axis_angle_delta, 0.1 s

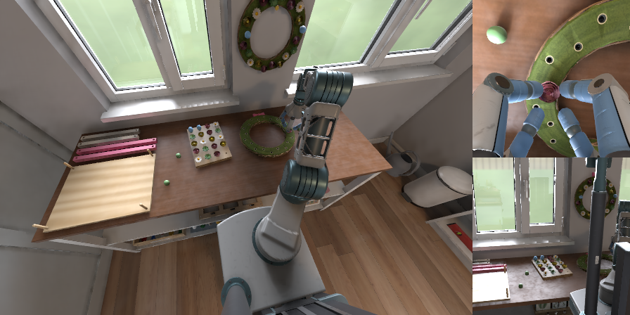R 588 -289 854, 1 0 -100, 62 78 0, 35, tips 0 -27 156, 28 0 157, 0 27 157, -27 0 158. Base. Camera 10 148 1490, 56 -12 -82, -21 -98 0

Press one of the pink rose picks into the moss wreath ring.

position: 0.7 3.4 2.1; rotation: 0.26 0.96 0.12 0.2; gripper: 6.2; thumb: 0.0 -1.3 0.1; index: 1.4 0.0 0.0; middle: 0.0 1.4 0.0; ring: -1.4 0.0 0.0
base: 0.0 0.0 0.0
